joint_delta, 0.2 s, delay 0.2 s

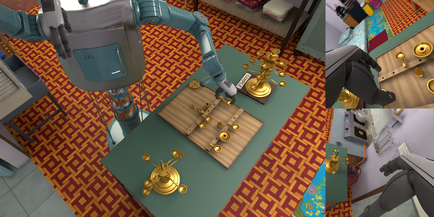R joints 148 20 -80 107 -69 100 -89, 287 -30 1455, 0 0 -100, 100 0 0, 96, tips 15 -12 123, 21 106 124, 4 106 125. L joints -32 49 29 118 26 -77 60, 298 547 983, -3 -4 -100, -59 -81 5, 37, tips 15 -11 125, 15 -82 126, 7 -44 74. Torso joints 445. Base. Camera 909 209 1939, -54 3 -84, 15 99 -7

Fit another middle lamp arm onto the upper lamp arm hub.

L440452543387510652410501t500500500i500500500m500500500 B500500500
